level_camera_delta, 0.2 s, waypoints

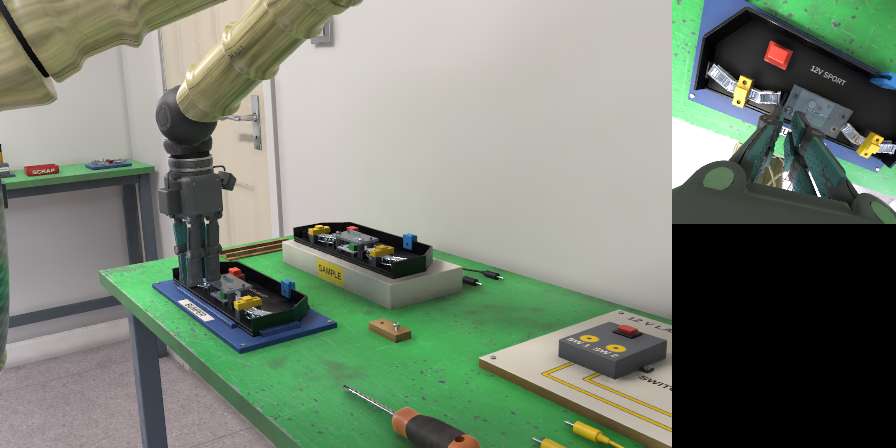R -217 291 1000, -1 100 0, 64 1 -77, 13. Camera 350, -1 22 97, 100 4 0

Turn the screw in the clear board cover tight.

R506500495501459499500
